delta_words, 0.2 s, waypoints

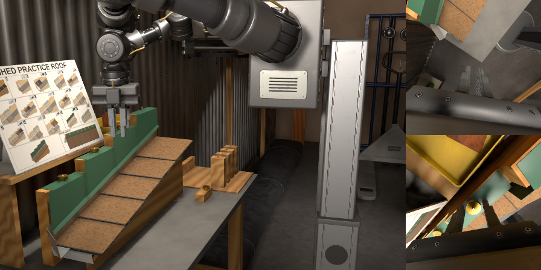R -304 324 1491, 0 100 0, 81 0 59, 38. L -214 238 1022, 0 100 0, 100 0 1, 14. Base. Camera 652, 0 24 97, 100 1 0

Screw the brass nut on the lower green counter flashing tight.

R away 1 ccw 6 L away 1 B500500500
